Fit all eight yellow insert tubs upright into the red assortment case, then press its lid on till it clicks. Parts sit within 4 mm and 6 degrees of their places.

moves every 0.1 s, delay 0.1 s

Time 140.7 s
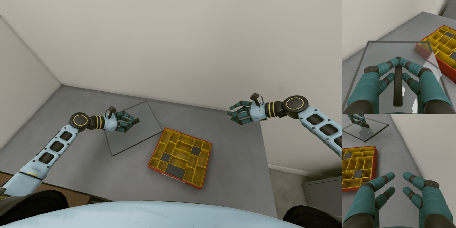C555 R571629342435567535548500588016t519484631i519516631m481516631r481484631e617576248 L452644338575558533540500408000t519506631i519493631m481484631r481513631e393598247 E503556

L561500465500526499500
L562500465500526499500
L562500465500526500500
L562500465500526500500
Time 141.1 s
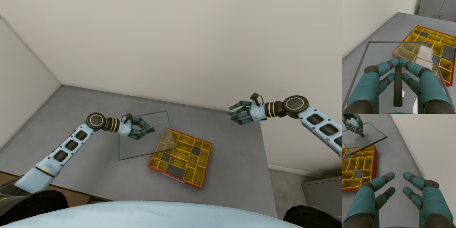C555 R571629342435567535548500588016t519484631i519516631m481516631r481484631e617576248 L474645325581558507509500400000t519506631i519493631m481484631r481513631e397602252 E503556

L563500465500525500500
L563500465501524500500
L561501466501522500500
L557502468500520500500
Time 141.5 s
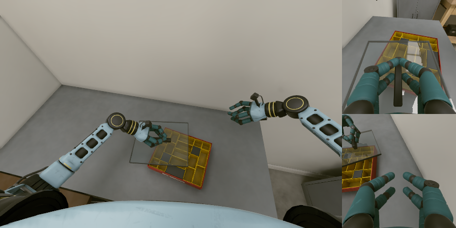C555 R571629342435567535548500588016t519484631i519516631m481516631r481484631e617576248 L492645315581558488485500401000t519506631i519493631m481484631r481513631e407606259 E503556

L550502471500517499500
L540502477500513499500
L530502482500510500500
L518501489
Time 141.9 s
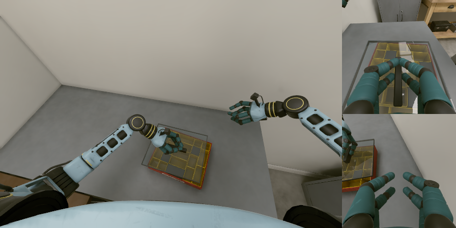C555 R571629342435567535548500588016t519484631i519516631m481516631r481484631e617576248 L508646306577558473467500406000t519506631i519493631m481484631r481513631e415609263 E503556

L508500494
hold
hold
hold
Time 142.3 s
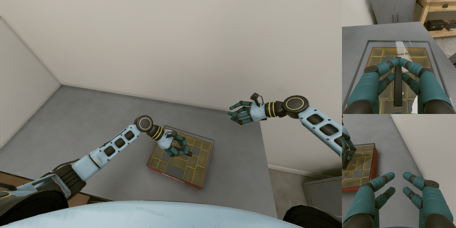C555 R571629342434567535548500588016t519484631i519516631m481516631r481484631e617576248 L511647304576558470463500407000t519506631i519493631m481484631r481513631e417609264 E503556

hold
hold
L498503498501501500500
L498507498
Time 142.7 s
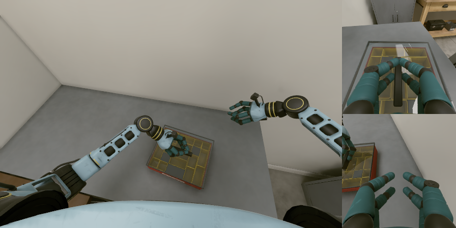C555 R571629342434567535548500588016t519484631i519516631m481516631r481484631e617576248 L511647304576558470463500407000t519506631i519493631m481484631r481513631e417609264 E503556

L498509498
L499508499500501501500
L499507499
L499506499
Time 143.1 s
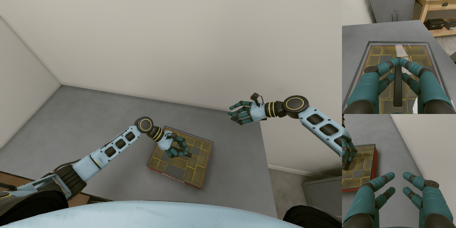C555 R571629342434567535548500588016t519484631i519516631m481516631r481484631e617576248 L511650303575558469462500407000t519506631i519493631m481484631r481513631e418609264 E503556

L499505499
L499505499
L499506499
L499508499
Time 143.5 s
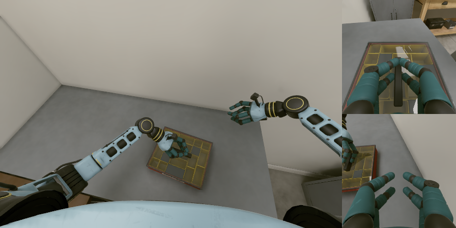C555 R571629342434567535548500588016t519484631i519516631m481516631r481484631e617576248 L511652303575559469462500408000t519506631i519493631m481484631r481513631e419609264 E503556

L498510499
L498513499
L498514499
L498516499
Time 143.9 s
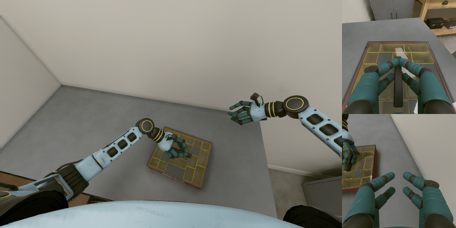C555 R571629342435567535548500588016t519484631i519516631m481516631r481484631e617576249 L511654304575558469462500408000t519506631i519493631m481485631r481513631e419610265 E503556

L498517500m500505499
L498518500
L498518500500500501500
hold
